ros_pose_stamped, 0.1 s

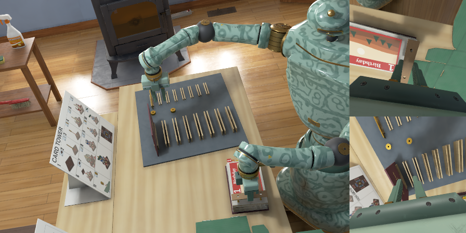R 586 -475 191, 0 -2 -100, -79 62 -1, 28. L 630 84 93, 1 0 -100, 61 79 0, 25. Base. Camera 1203 674 1257, -37 -64 -67, -77 62 -16
right_pose: {position: {x: 0.5858, y: -0.4750, z: 0.1913}, orientation: {x: 0.437, y: -0.900, z: 0.007, w: 0.004}}
right_gripper: {position: 0.0281}
left_pose: {position: {x: 0.6302, y: 0.0837, z: 0.0928}, orientation: {x: 0.323, y: 0.946, z: -0.001, w: 0.005}}
left_gripper: {position: 0.0248}
base: {forward: 0.0000, left: 0.0000, turn_left: 0.000}

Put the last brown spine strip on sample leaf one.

left_pose: {position: {x: 0.6300, y: 0.0828, z: 0.0868}, orientation: {x: 0.323, y: 0.946, z: -0.002, w: 0.004}}
left_gripper: {position: 0.0000}
